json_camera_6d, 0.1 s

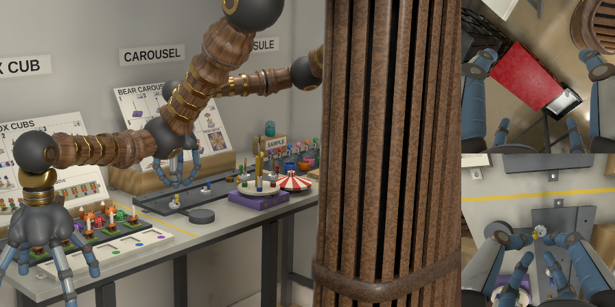R -168 86 1991, 0 97 25, 7 -25 97, 34, tips 0 -27 179, 26 0 179, 0 26 179, -27 0 178. L -374 269 1287, 0 97 25, 76 -16 63, 195, tips 0 110 179, 110 0 179, 0 -110 179, -110 0 179. Base. Camera 1487, 0 -97 -25
{"right": {"position": [-0.168, 0.086, 1.991], "rotation": [-0.998, -0.020, 0.068, 0.070, -0.251, 0.965], "gripper": 0.034, "thumb": [0.000, -0.027, 0.179], "index": [0.026, 0.000, 0.179], "middle": [0.000, 0.026, 0.179], "ring": [-0.027, 0.000, 0.178]}, "left": {"position": [-0.374, 0.269, 1.287], "rotation": [-0.653, -0.192, 0.733, 0.757, -0.163, 0.632], "gripper": 0.195, "thumb": [0.000, 0.110, 0.179], "index": [0.110, 0.000, 0.179], "middle": [0.000, -0.110, 0.179], "ring": [-0.110, 0.000, 0.179]}, "base": [0.000, 0.000, 0.000]}

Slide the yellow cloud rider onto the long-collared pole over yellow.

{"right": {"position": [-0.167, 0.098, 1.990], "rotation": [-0.999, -0.012, 0.043, 0.044, -0.260, 0.965], "gripper": 0.034, "thumb": [0.000, -0.027, 0.179], "index": [0.026, 0.000, 0.179], "middle": [0.000, 0.026, 0.179], "ring": [-0.027, 0.000, 0.178]}, "left": {"position": [-0.374, 0.269, 1.287], "rotation": [-0.653, -0.192, 0.733, 0.757, -0.162, 0.633], "gripper": 0.195, "thumb": [0.000, 0.110, 0.179], "index": [0.110, 0.000, 0.179], "middle": [0.000, -0.110, 0.179], "ring": [-0.110, 0.000, 0.179]}, "base": [0.000, 0.000, 0.000]}
